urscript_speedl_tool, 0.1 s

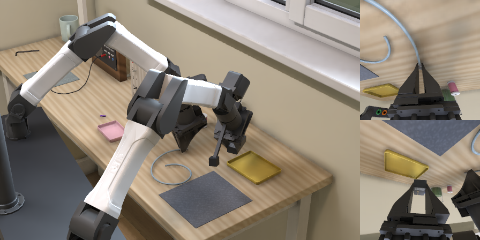R 138 922 1405, 28 78 55, -89 -1 47, 29. L -4 994 1511, 27 95 13, -40 -1 92, 8. Camera 1008, -1 51 86, 100 1 0

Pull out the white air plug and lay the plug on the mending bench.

speedl(in_tool([-0.004, -0.079, 0.043, 0.63, 0.25, 0.69]), a=5) # right
rq_move(190) # right
speedl(in_tool([0.000, 0.000, 0.000, 0.00, 0.00, 0.00]), a=5) # left
rq_move(255) # left
